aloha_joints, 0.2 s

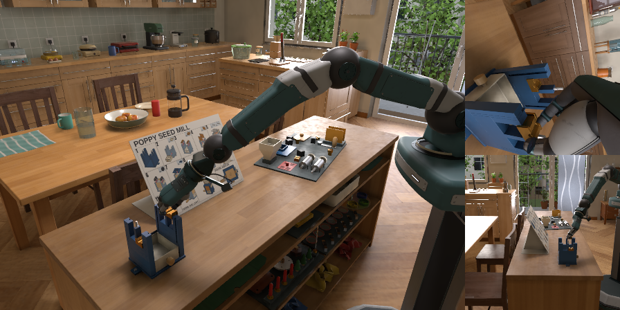R joints -11 63 67 5 -49, 804 134 951, 37 -39 -84, 66 75 -6, 9, tips 15 29 124, 15 62 126, 7 45 63. Torso joints 739. Base. Camera 550 884 1474, 9 -91 -42, -99 -10 1
[-0.199, 1.103, 1.169, 0.086, -0.855, 0.10, 0.015, 0.029, 0.124, 0.015, 0.062, 0.126, 0.007, 0.045, 0.063, 0.739, 0.000, 0.000, 0.000]

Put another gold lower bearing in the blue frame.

[-0.199, 1.103, 1.170, 0.083, -0.854, 0.00, 0.015, 0.040, 0.121, 0.017, 0.051, 0.122, 0.006, 0.045, 0.063, 0.739, 0.000, 0.000, 0.000]
